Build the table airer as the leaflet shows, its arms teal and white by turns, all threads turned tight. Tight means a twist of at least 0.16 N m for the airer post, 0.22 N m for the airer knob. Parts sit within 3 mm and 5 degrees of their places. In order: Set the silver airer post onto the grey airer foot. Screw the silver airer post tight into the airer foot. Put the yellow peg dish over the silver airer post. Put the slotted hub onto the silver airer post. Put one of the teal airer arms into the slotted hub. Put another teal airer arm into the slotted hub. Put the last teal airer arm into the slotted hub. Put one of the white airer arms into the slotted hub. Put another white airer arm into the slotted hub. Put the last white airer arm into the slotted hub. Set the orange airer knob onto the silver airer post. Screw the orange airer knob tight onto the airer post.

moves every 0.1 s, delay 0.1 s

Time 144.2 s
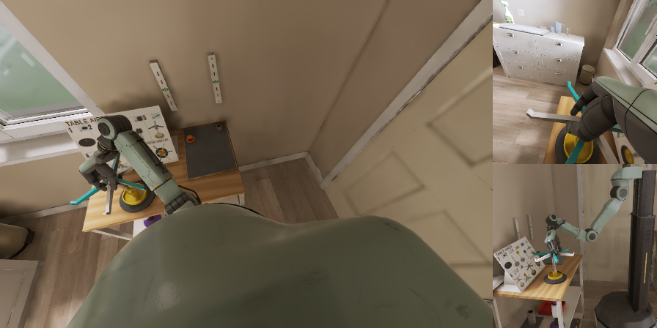C559 R368653318503591458400502498011t520535648i521576650m508553579r486550571e449641292

Rt500489501i498511500m500499505r500498507
Ri499508500m500500503r500499505
Rt500496500m500500503
Rr500500502
hold
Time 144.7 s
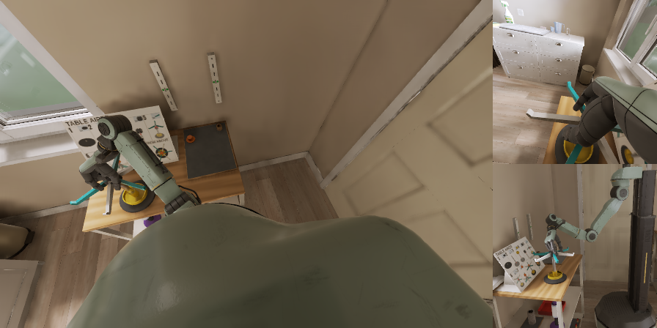C559 R368653318503591458400502498027t520524649i520589650m508553586r487548579e449641292

Rm500500503
R500498500
R500489500
R500480501m500500501
R503477504500501500500
R509480509499503500500
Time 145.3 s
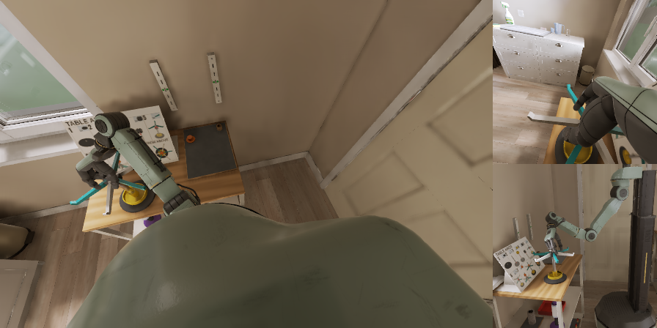C559 R368647318503591458400502498028t520524649i520589650m508552589r486548579e447639294

R520489520498507500500
R530497532497510500500
R539500540496514501500
R544501545496518501500
R544503547495520501500
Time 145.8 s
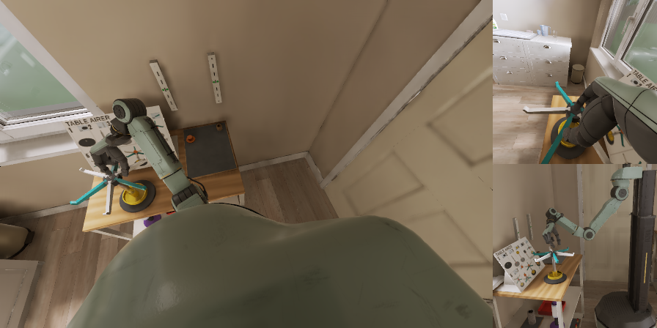C559 R383643334493589454402501517028t520524649i520589650m508552589r486548579e459641300

R542506547495522501500
R539511549495523502500
R536516550495524503500
R531521550495525503500
R527525550496526503500
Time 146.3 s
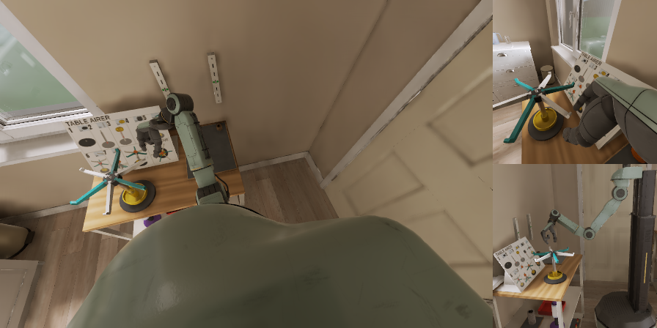C559 R404648361469583453418501557028t520524649i520589650m508552589r486548579e475645302

R523530551497526504500
R519533550497526504500
R517534549498525504500
R516535549499524505500
R515536548499522505500
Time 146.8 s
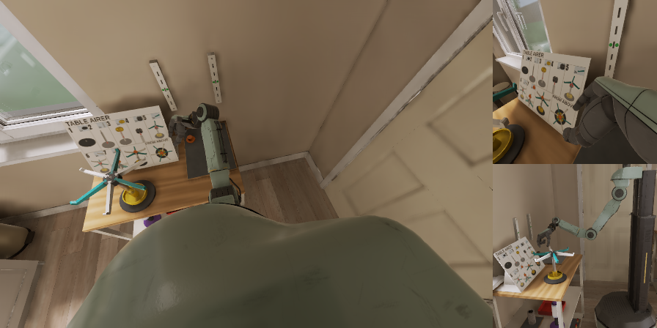C559 R415665389443576469453502588028t520524649i520589650m508552589r486548579e482647301

R515536548499520504500
R514534547500518503500
R512531543501515502500
R506527528501510501500
R500522513501505500500
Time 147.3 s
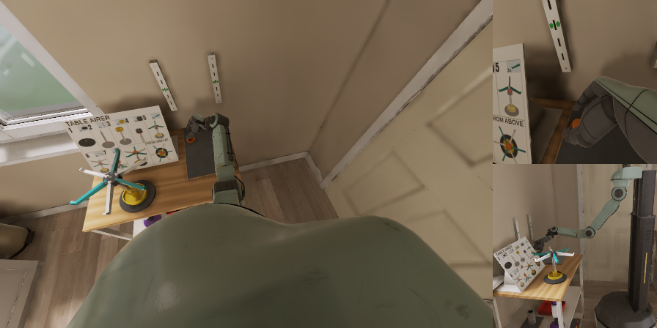C559 R423683414430570487483502599028t520524649i520589650m508552589r486548579e484642308

R497513504
R497504501
hold
hold
R496510499
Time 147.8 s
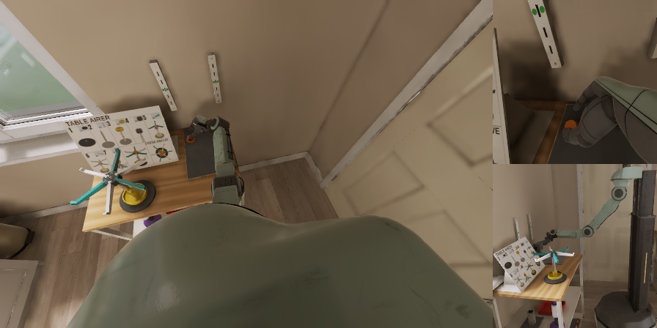C559 R422687417430571489486501599028t520524649i520589650m508552589r486548579e483641309

R493520499
R492523499
R493521499
R497512499
hold
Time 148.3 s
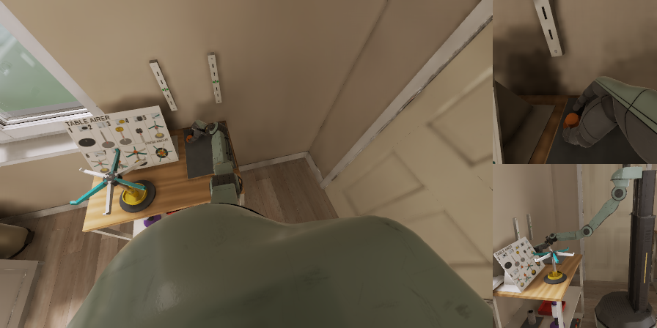C559 R419697416430571489486501599028t520524649i520589650m508552589r486548579e482640311

hold
R500500500
Rt500502500i500498500
Rt500505500i500495500
Ri500495500
Rt500504500i500495500
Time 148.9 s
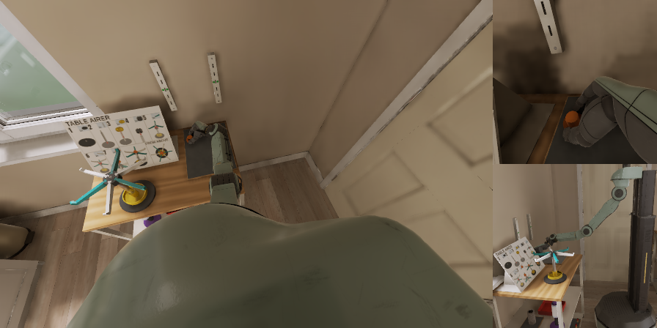C559 R419697416430571489486501599023t520527649i520586650m508552589r486548579e481640310

Rt500504500i501494500
Rt500504500
Rt500504500i501494500
Rt500501500i500495500
Rt501513496i502486496m500500499r500500499
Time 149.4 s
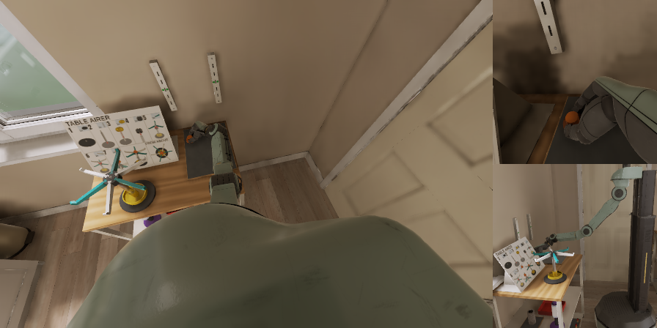C559 R419697416430571489486501599015t520531649i521580651m508552589r486548579e481640311

Rt502529490i504472489m500500496r500500497
R500498500t504541483i507463482r500500496
R500490500t504540484i507464484m500500496
R500481499t505540484i507464484m500500496r500500497
R499475496m500500496r500500497
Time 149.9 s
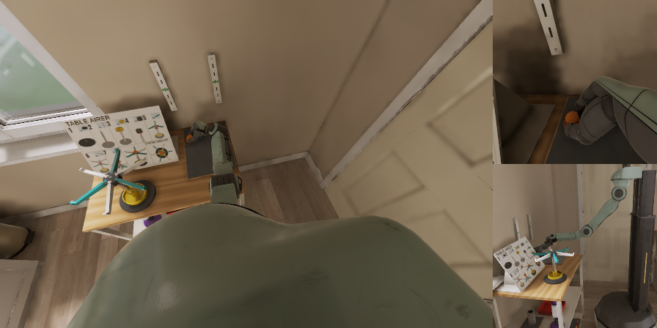C559 R419694416430571490486501599012t519533648i521576649m508552584r487548575e482641309

R497472491500499500500m500500496r500500497
R495469483500498500500m500500496r500501497
R494466476500497500500m500500496r500501497
R493462470500495501500
R492457466500494501500m500501498r500501497
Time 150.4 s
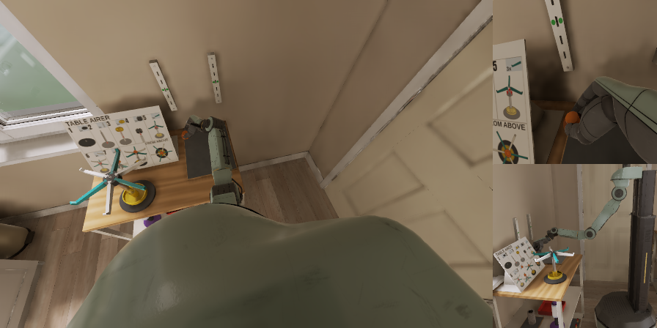C559 R417677407431571488483500599012t519533648i521576649m508553578r486549571e482648300

R491454463499493500500
R490454462499492500500
R486457461499492501500m500501499r500502499
R481461459499492501500
R475467457499491500500
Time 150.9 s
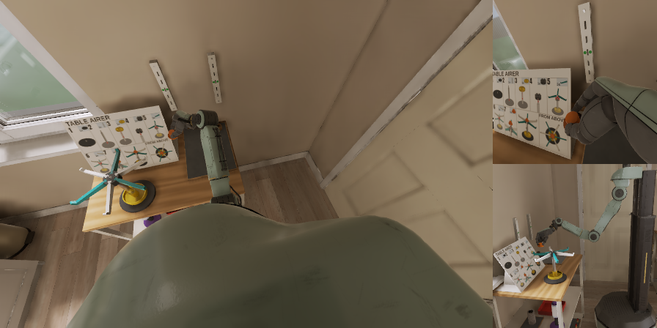C559 R411653386432571480472500596013t519533648i521576649m508554576r486551568e480651293

R469473456499491500500
R463481457499491501500
R459488457499492501500
R456494458500493500500
R455498459500493500500
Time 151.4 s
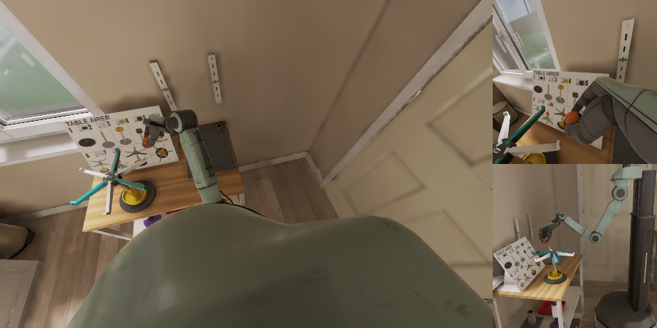C559 R392642362436571471459501591013t519533648i521576649m508554576r486552567e472653287

R456499461499494501500
R458500464499495501500
R467501470500496500500
R478504478
R489504487
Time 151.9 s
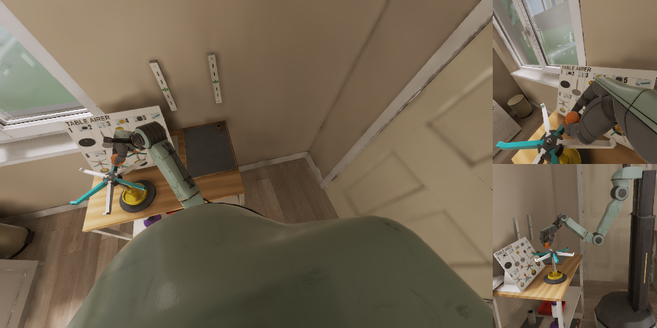C559 R370642343439571465450501587013t519533648i521576649m508554576r486552567e465654282

R496502495
hold
hold
hold
R500500499
R499500490
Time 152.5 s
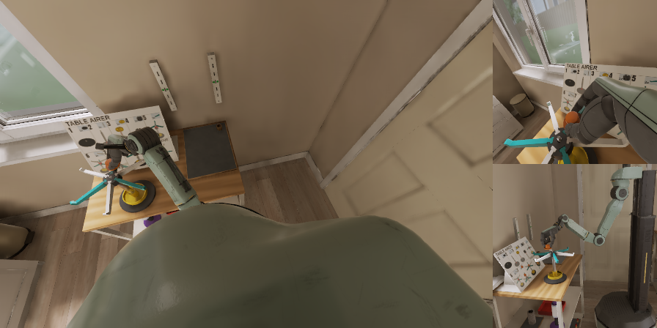C559 R368643340439571464450501587013t519533648i521576649m508554576r486552567e465654280

R497501481
R496501477
R496501477t506540483
R498502485
R499504492499499500500
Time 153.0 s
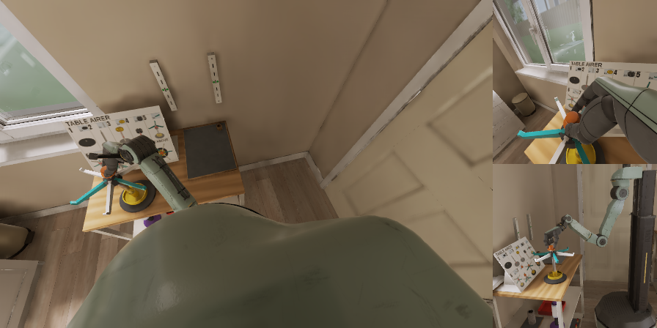C559 R366644330439571465451501587013t519533648i521577649m508554576r486552567e466656274

R500506497
R500506500
hold
hold
hold
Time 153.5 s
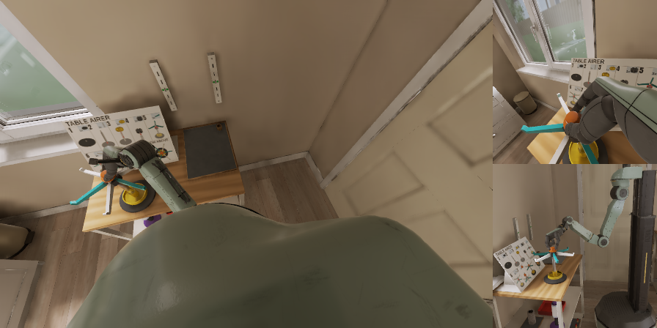C559 R366646329439571464450502587013t520533648i521577649m508554576r486552567e467657273

hold
R500502500
R500504500
R500503499500502500500
R500500499500506500500
R500500498501514500500
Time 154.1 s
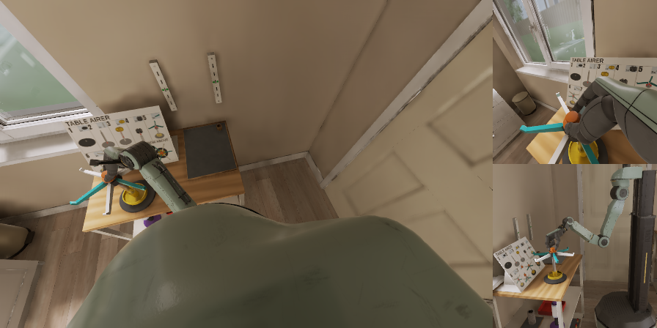C559 R366647329438571466454502589013t521534648i521577650m508554576r486552567e468658272

R501500496501522500500
R501500495500525500500
R500500496500526500500
R500499497501522500500
R500499497501517500500
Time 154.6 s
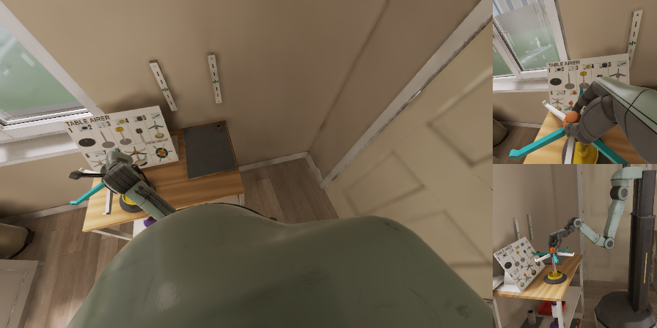C559 R367647329430571495495502600013t521534648i521577650m508554576r486552567e468660262

R500499498500510500500
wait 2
R500499500t503530490i505471489
Rt501511497i502490497
Rt500499500i500501500
hold
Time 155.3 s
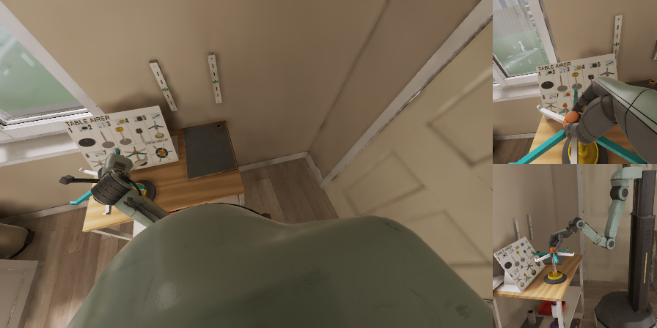C559 R367647328430571501503502600014t520533648i520579650m508554576r486552567e468660261

hold
Rt501500500i500500499
Rt501498500i500502500
Rt500493500i499506500m500499504r500499503
Rt499491500i499510500m500498508r500499506
Rt499494500i499506500m500498509r500499506
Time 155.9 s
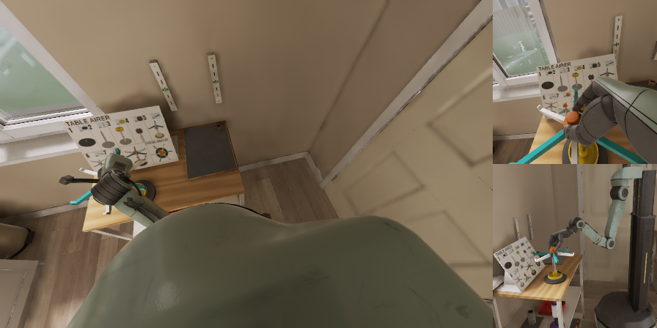C559 R367647328430571501503502600025t520526648i520586650m508553580r487551570e468660261

Rm500499508r500499506
Rm500500506r500499505
Rm500500503r500498505
R500499500m499501502
R499498500t500501500r500499502
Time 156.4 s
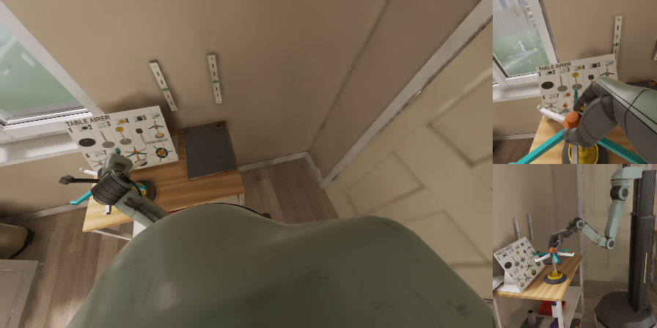C559 R367647328430571501504502600028t520523648i519589650m508552589r487548579e467660261

R496497499498500499500
R492496497496500497500
R490497493495500497500
R492499491496500497500
R501504495
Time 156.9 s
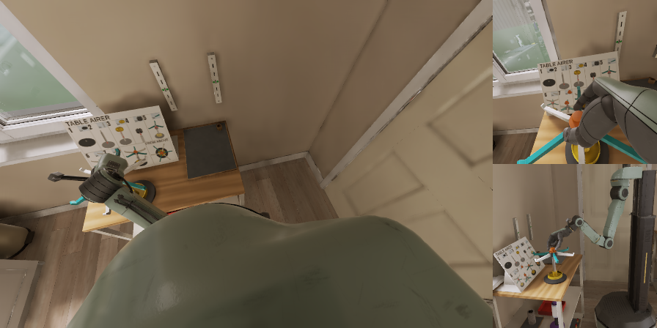C559 R363645326433574497504508600028t520524648i519589650m508553589r487548580e462658263

R510506500499500499500
R515505502i500499500
R516504500
R514504496i499498500
R512504493
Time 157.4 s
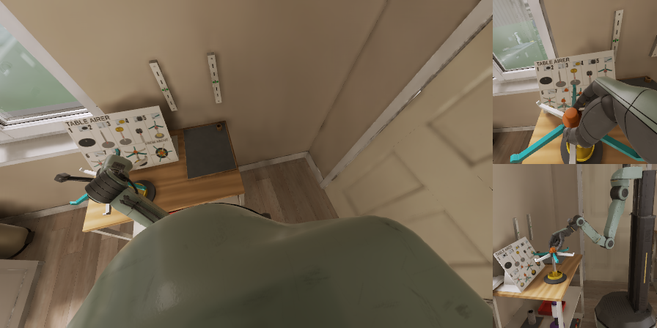C559 R369646325433574497504508600028t520524648i520590650m507553589r487548580e466660261

R510504489i499497500
R507504486i498497500
R502504484
R498504484i498498499
R493504486
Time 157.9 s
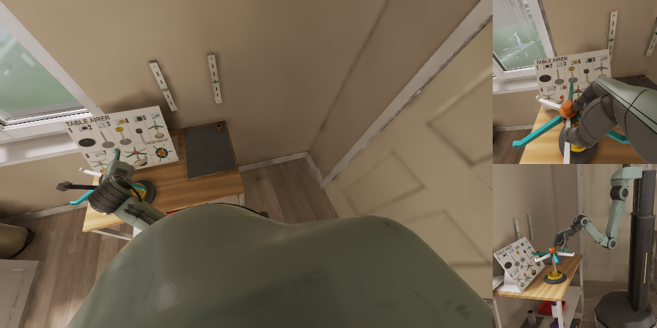C559 R372646319433574497504507600028t520524648i519589650m507553589r487548580e469661258

R489504488
R486504491
R485501494
R489489499
R491477506i499502501
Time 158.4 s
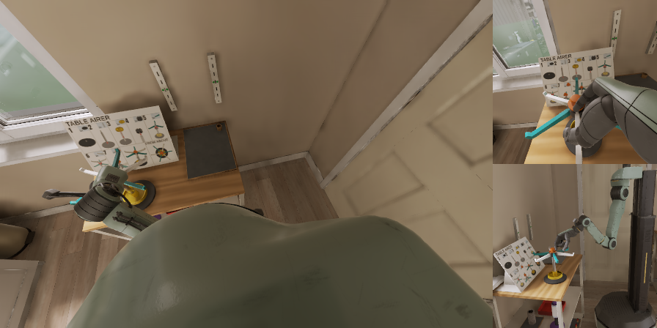C559 R367645315433574497505508600027t520524648i519586649m508553589r487548580e465660258

R490482519
R490495528i500501500
R493509523
R497519513
R504518505
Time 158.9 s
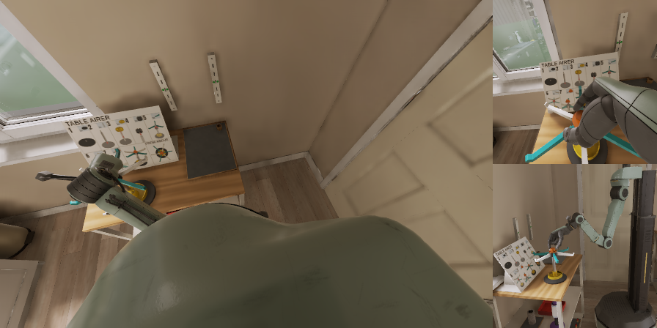C559 R363644325433574496504509600028t520524648i520589650m507553589r487548580e460657263

R512511503
R515506502
R515502500
R515501496i499498500
R513501492i499497500
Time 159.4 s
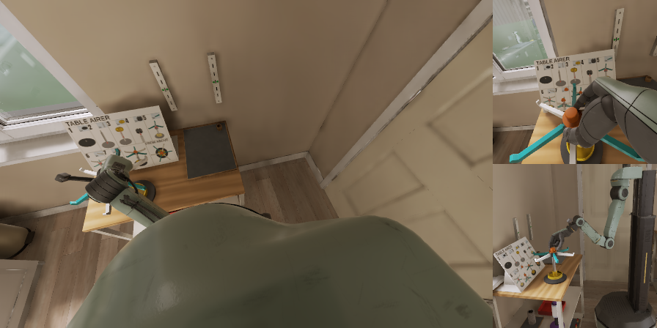C559 R369647325433574496504508600028t520524648i520590650m507553589r487548580e466660261

R510502488
R507502486
R502502484i500495499
R496502483i500494499
R491502484499499500500i501493499
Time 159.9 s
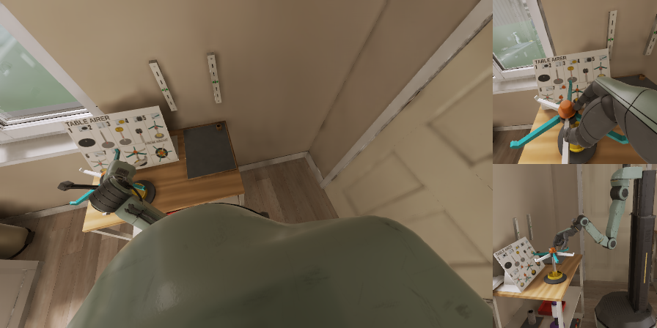C559 R372647319433574497505508600028t520524648i519590650m507553589r487548580e469661258

R486503487
R484502491i500497500
R485499495
R490486501i500501501
R493475507i499503501
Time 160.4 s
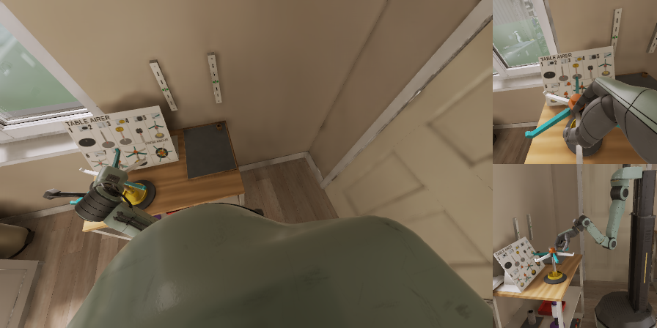C559 R366645315433574497504509600025t520524648i520584650m508553589r487548580e465660258

R491482519i500503500
R489495527i500503500
R492509522
R497519512
R505518506
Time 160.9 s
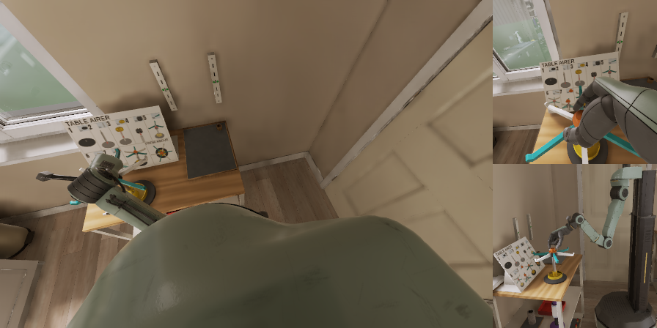C559 R362645325433574496503509600027t520524648i520588650m507553590r487548580e460657263

R512511504i499500500
R515505502
R515504499
R515504495
R513504492
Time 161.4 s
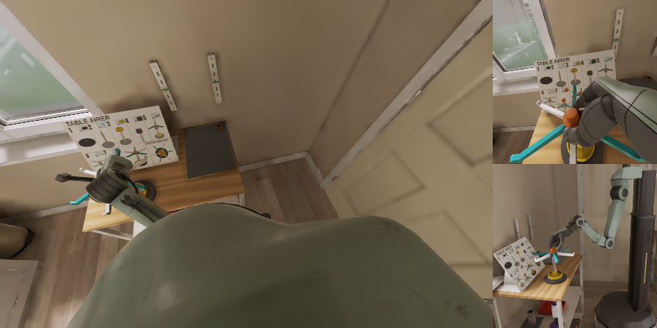C559 R369647325432574497504508600028t520524648i520589650m507553589r487548580e466660261

R510504489i498498499
R506504486
R502504484
R498504483i498499500
R493503485
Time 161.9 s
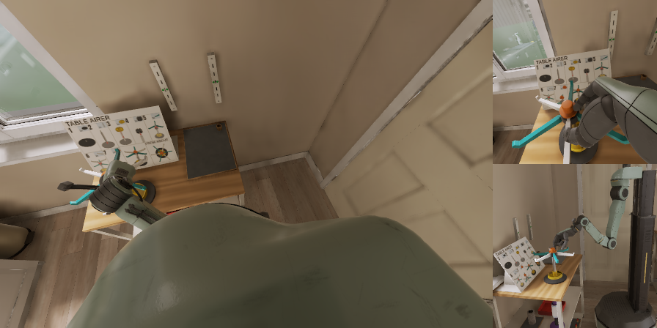C559 R372647319433574497504508600027t520524648i519588649m507553589r487548580e470661258

R490503487
R492503493
R496502497
R498502499i499501501
hold
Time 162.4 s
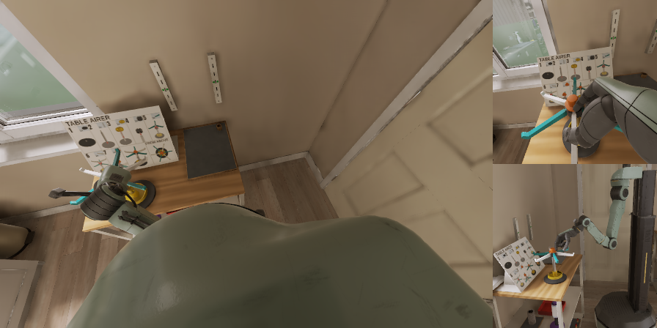C559 R370647315433574497504508600026t520524648i519587650m508553589r487548580e469661257

R498502499i499502501
R493502498i499503500
R487500498
R489489500i499504500
R492477505
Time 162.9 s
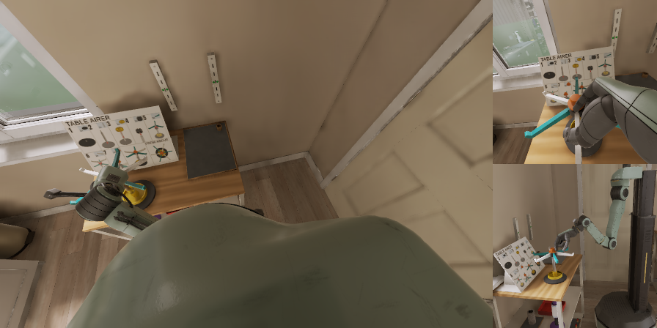C559 R367645315433574497504509600026t520524648i519587650m508553589r487548580e465660258

R490481518
R489493528
R491508523i500499500
R496518513
R504518505
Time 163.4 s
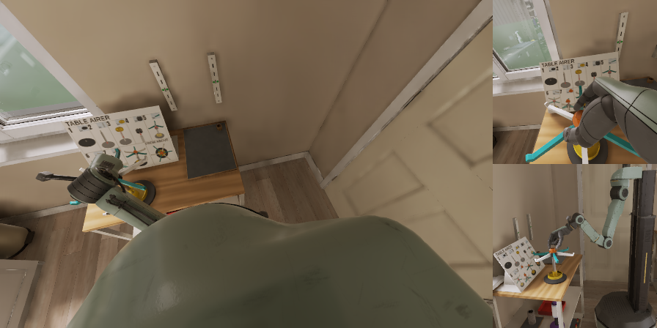C559 R362645325433574496503509600028t520524648i519590650m508553589r487548580e460657263

R512512503
R515506502i500499500
R515504500
R514504496i499498499
R513504493
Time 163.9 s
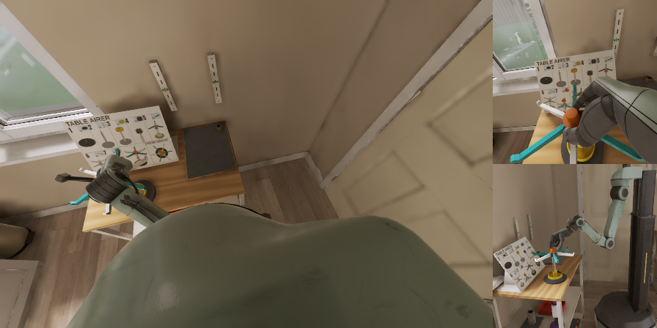C559 R369647326432574497504508600028t520524648i520590650m507553589r487548580e466660261

R511504489i499498499
R507503485
R502503484i498498500
R498503484
R493504484
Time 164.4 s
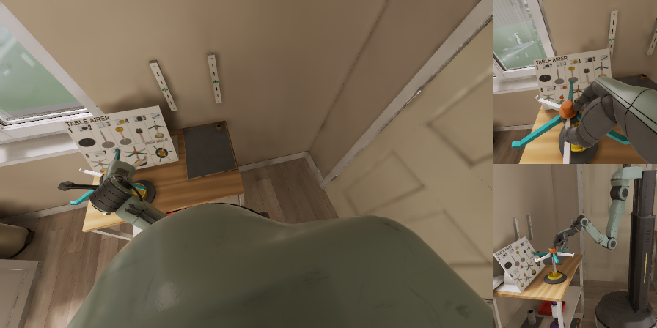C559 R372647319432574497504507600028t520524648i519590650m507553589r487548580e470661258

R489504486
R486504490
R484502494
R488489500i499500501
R492476505
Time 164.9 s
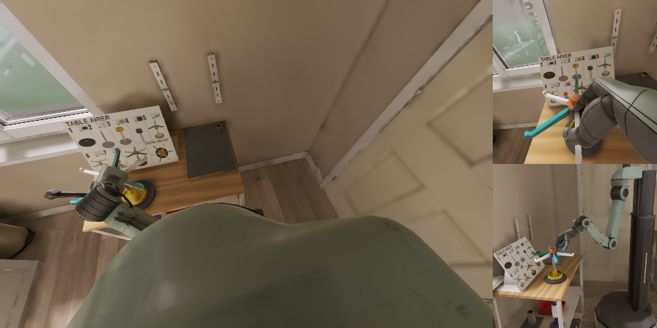C559 R367645315433574497505508600026t520524648i520585650m508553589r487548580e465660258

R491481517i499502501
R489494527i500501500
R491508523
R497518513
R504518506
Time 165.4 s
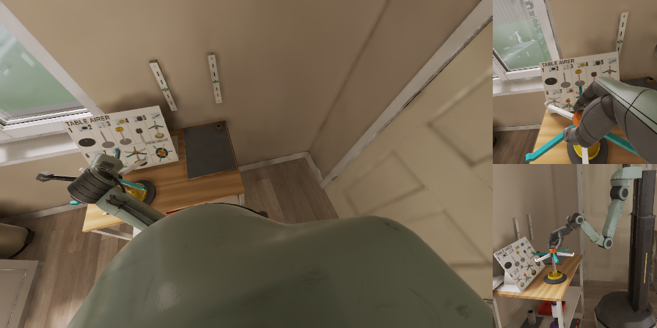C559 R362645325433574496503509600027t520524648i520588650m507553589r487548580e460657263

R511512504i500500499
R515506502
R516504499
R515504496
R513504492i498498500
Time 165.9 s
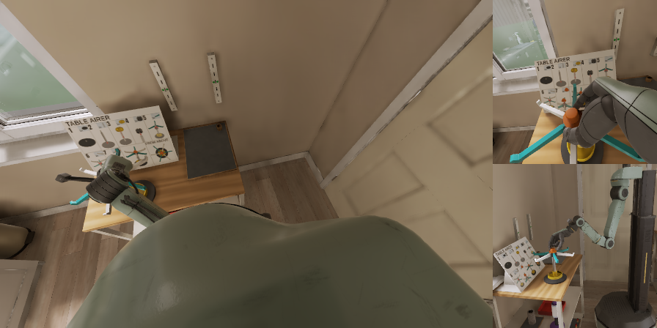C559 R369647326432574497504508600028t520524648i521590650m507553589r487548580e466660261

R511503488
R507503486
R502504484i498498500
R498504483
R493504485
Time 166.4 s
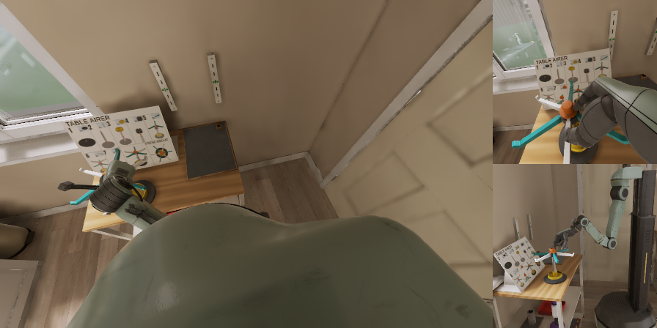C559 R372647319432574497504507600028t520524648i519590650m507553589r487548580e470661258

R489505486
R484505489i500496500
R484503494
R488491499
R492478505
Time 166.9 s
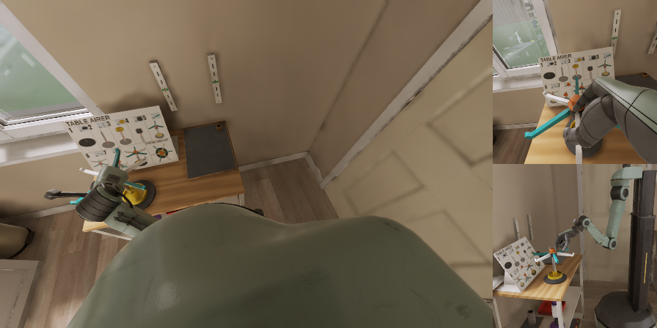C559 R366646315433574497504508600026t520524648i520585650m508553589r487548580e465660258

R491481517i499502500
R489494527i500502500
R491508523
R497518513
R504517506
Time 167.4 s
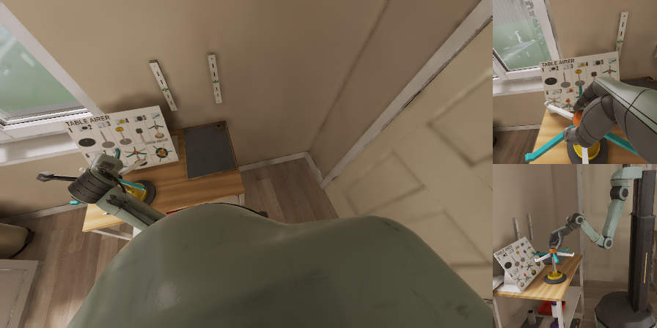C559 R362645325433574496503509600028t520524648i520588650m507553590r487548580e460657263

R511512503
R515506501
R515502500
R515502496i499498499
R513502493i499497499
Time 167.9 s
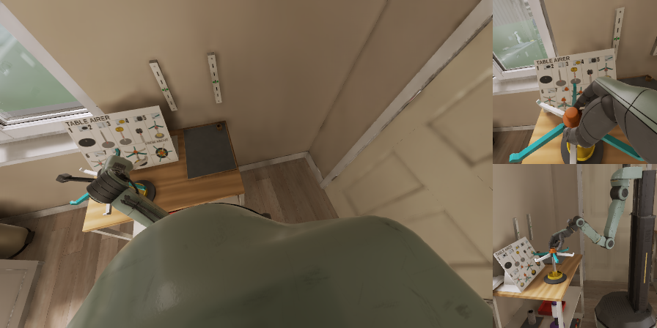C559 R369648325433574496504508600029t520524648i520591650m507553589r487548580e467660261

R510502489
R507501486
R502501483i500495500
R497502482i500494500
R491502483i501493500
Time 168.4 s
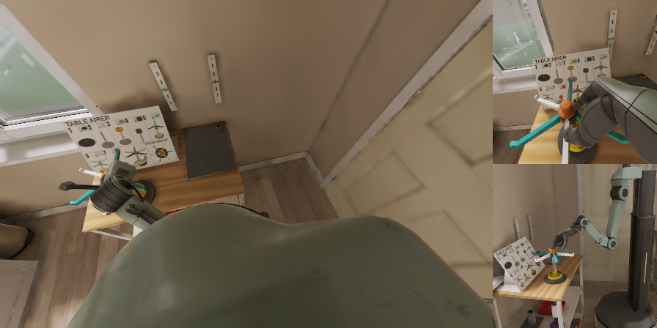C559 R372648319433574497505508600029t520524648i519591650m507553589r487548580e470661257

R487503486i501493499
R490503493i500496500
hold
R499500499i499501500
Ri499502500
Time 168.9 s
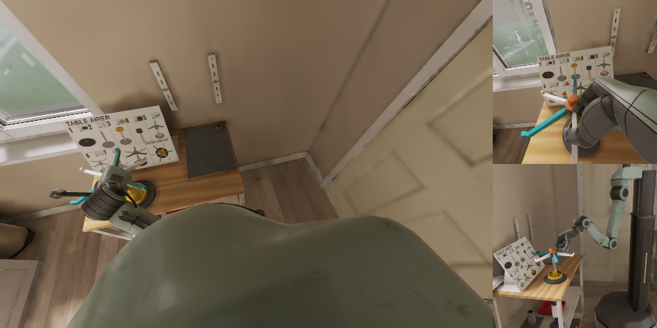C559 R370648315433574496504508600025t520524648i520584650m507553589r487548580e469661257

Ri499503500
hold
R497500500i499504501
R491500498
R488494499i499505501
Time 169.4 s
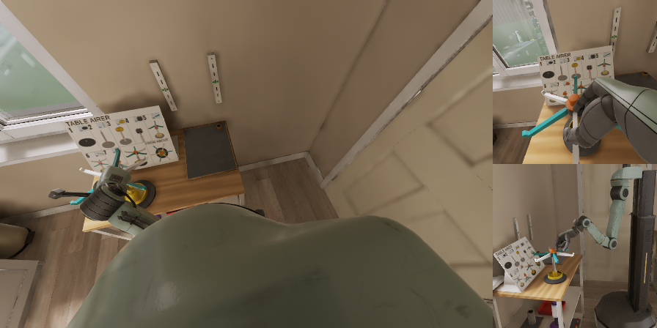C559 R368648315433574496504509600026t520524648i519586650m508553589r487548580e468661257

R491481503
R492477512i500505500
R490488524i500502500
R490502527i500499499
R494514518i500498500
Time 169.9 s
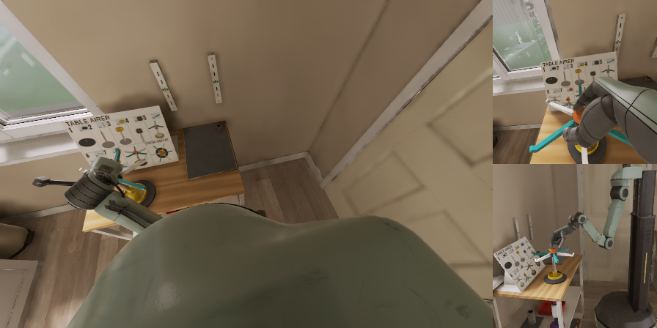C559 R363642323433574496504509600028t520524648i519590650m508553589r487548580e459657263

R500519509
R508515504
R514509503
R516505501
R515504498
